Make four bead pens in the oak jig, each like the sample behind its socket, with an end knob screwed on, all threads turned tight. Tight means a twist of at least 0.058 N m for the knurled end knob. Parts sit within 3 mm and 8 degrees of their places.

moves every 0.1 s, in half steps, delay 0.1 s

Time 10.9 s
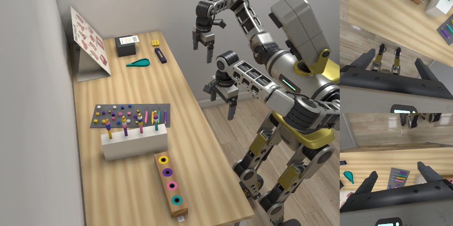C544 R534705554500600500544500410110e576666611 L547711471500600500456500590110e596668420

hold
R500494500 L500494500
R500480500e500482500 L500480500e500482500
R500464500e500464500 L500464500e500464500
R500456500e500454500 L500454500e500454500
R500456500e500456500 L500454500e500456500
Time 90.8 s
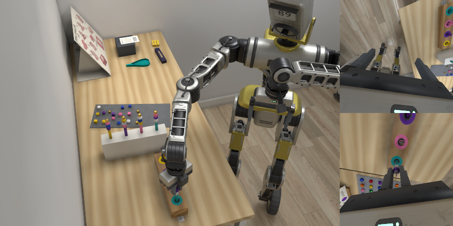C544 R504752408500600500575500566018e516693479 L582698440500600500404500528110e653654442

hold
R500500500500500500510
R500500500500500500505
hold
hold
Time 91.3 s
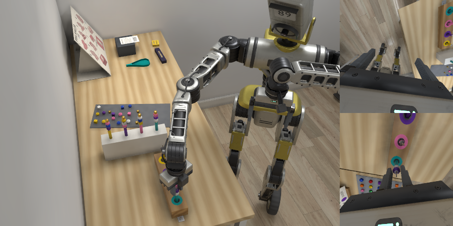C544 R504752408500600500575500566023e516693479 L582698440500600500404500528110e653654442

R500488500
R500468500
R500444502
R497420503500502500500
R489406522500506500500
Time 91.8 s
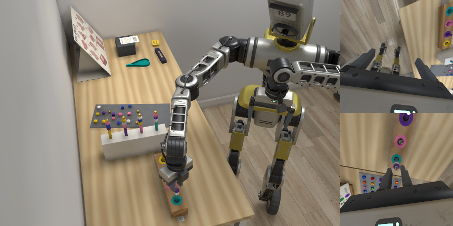C544 R504744408500600500575500566023e515690479 L582698440500600500404500528110e653654442

R478406548500510500500e446454547
R466418574500512500500
R458434593500514500500
R454452602500516498500
R451464606502516499500
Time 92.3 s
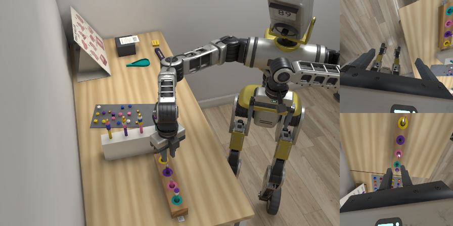C544 R496721425499600499582501558023e501680494 L582698440500600500404500528110e653654442

R448474609502516499500
R448482611500518500500
R449490613500520500500
R449496613502520499500
R448502611502520499500
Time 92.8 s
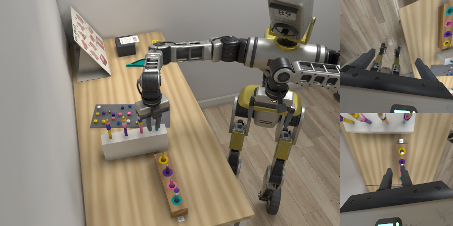C544 R481716458499600499591501541023e487682528 L582698440500600500404500528110e653654442

R448508611500520498500
R449514611500518500500
R450518610502518500500
R448524607502520500500
R448530607500520500500e518514588
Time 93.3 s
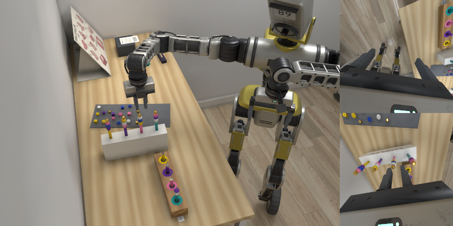C544 R467720488499600500597501524023e488685555 L582698440500600500404500528110e653654442

R450538608500520500500e524518582 Le500504500
R453544604500520500500e528516574
R455552598500518500500e530512566
R455562596502518500500
R457570589502518500500
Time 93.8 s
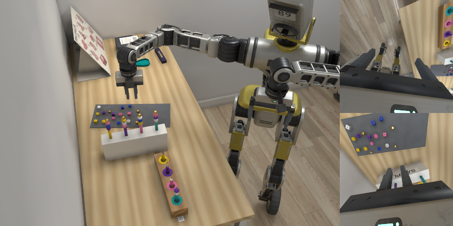C544 R455731514499600499600501508023e494688572 L582698440500600500404500528110e653655442

R463580582500516500500
R467592570500514500500
R474604558500514500500e511508515
R481602539500512500500e503510503
R489588522500510500500e494510490
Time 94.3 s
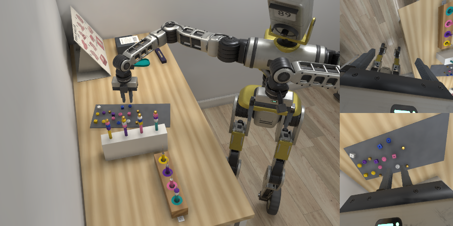C544 R446759534500600500600500492023e499690581 L582698440500600500404500527110e653655442

R496568507500506502500
R500548502
R500526500
R500510500
R500502500
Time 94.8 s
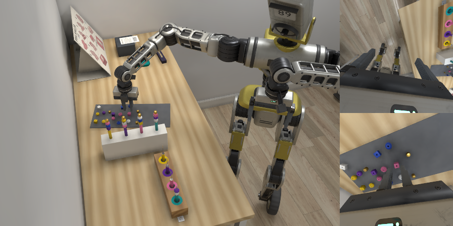C544 R445770535499600500599501490023e498691579 L582698440500600500404500528110e653654442

hold
hold
R500514500500500498500
R500528498
R500534498
R500530500
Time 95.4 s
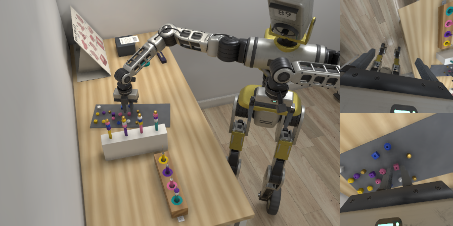C544 R445775535500600500599500490023e497691576 L582698440500600500404500528110e653654442

R500522500
R500514498
R500508500
hold
hold
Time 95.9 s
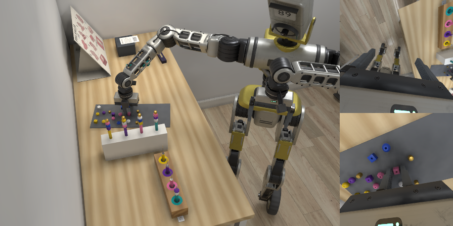C544 R445779535500600500599500490023e496691575 L582698440500600500404500528110e653654442

hold
R500500500500500500487
hold
hold
hold
R500488500
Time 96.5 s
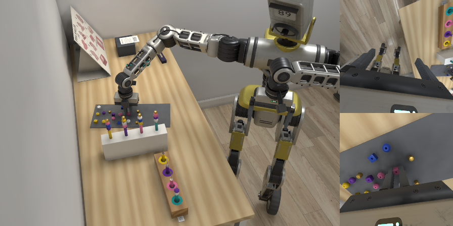C544 R445779535500600500599500490014e496691575 L582698440500600500404500528110e653654442

R500468500
R502444499500504500500
R503420495502508500500e515500524
R508402485502512499500e512498519
R512390474500514498500e506498510
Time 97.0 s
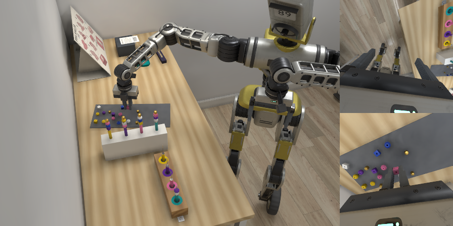C544 R446761533500600500599500484014e499691580 L582698440500600500404500527110e653655442

R518388459500516500500
R525392446500520500500
R532402433500522498500
R537412422500522498500
R539422413500522500500
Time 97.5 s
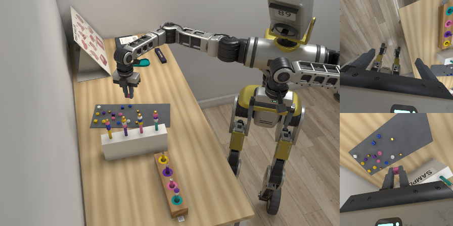C544 R453733518500600500594500467014e496688575 L582698440500600500404500528110e653655442

R543430405500524500500
R545438402500526500500
R546446398500526500500
R549454396500526498500
R549462394500526498500
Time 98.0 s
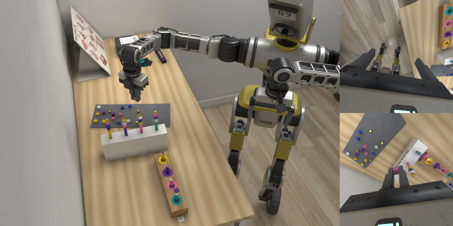C544 R465717491500600500584500445014e488685556 L582698440500600500404500528110e653655442

R550470392500526500500
R550474390500526502500
R552480389500528500500e502476404
R552486389500528500500
R551492389500526502500
